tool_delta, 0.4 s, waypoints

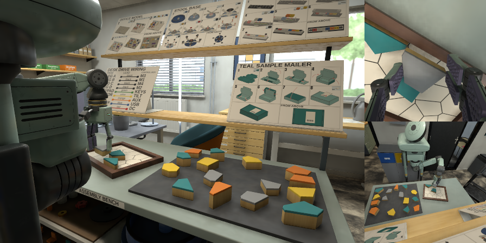R -305 232 747, 0 100 0, -97 0 24, 60. Base. Camera 310, 0 18 98, 100 -1 0

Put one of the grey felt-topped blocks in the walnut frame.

R499499517500500500491 B500500500
